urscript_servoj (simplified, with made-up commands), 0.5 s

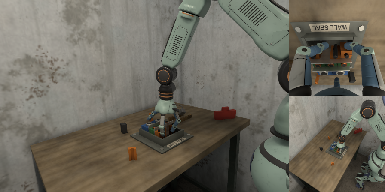R joints -16 27 122 -9 20 -35, 394 118 58, 8 1 -100, 50 87 4, 100, tips 0 -32 147, 26 15 147, -97 56 127. Torso joints 275. Base. Camera -130 624 397, 77 -59 -24, -62 -78 -6
servoj([-0.2857, 0.4639, 2.1225, -0.1609, 0.3527, -0.6164])
rq_move(75)
set_thumb([0.000, -0.032, 0.147])
set_index([0.026, 0.015, 0.147])
set_middle([-0.097, 0.056, 0.127])
set_torso([0.275])
set_base([0.000, 0.000, 0.0000])

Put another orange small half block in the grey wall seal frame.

servoj([-0.2901, 0.4508, 2.1149, -0.1585, 0.3740, -0.6086])
set_index([0.026, 0.016, 0.147])
set_base([0.000, 0.000, 0.0001])
